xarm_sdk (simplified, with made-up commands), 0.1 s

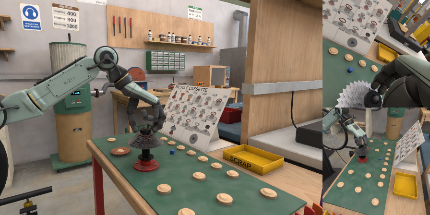R 595 60 145, 0 -1 -100, 100 -5 0, 48, tips 19 22 148, 31 90 150, 9 90 150, -13 48 79. Base. Camera 456 -625 340, 27 95 -18, 96 -28 0
arm.set_servo_cartesian([594.7, 59.6, 145.1, -179.9, 0.4, 87.3])
arm.set_gripper_position(354)
arm.move_thumb(19.1, 22.5, 148.4)
arm.move_index(30.8, 89.5, 150.0)
arm.move_middle(8.6, 89.7, 150.1)
arm.move_ring(-13.5, 48.3, 79.2)
base.move(0.0, 0.0, 0.0)

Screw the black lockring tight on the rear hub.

arm.set_servo_cartesian([595.7, 58.9, 144.6, -180.0, 0.2, 104.5])
arm.set_gripper_position(357)
arm.move_thumb(19.2, 22.4, 148.4)
arm.move_index(30.8, 88.9, 149.9)
arm.move_middle(8.6, 89.5, 150.2)
arm.move_ring(-13.5, 48.5, 79.8)
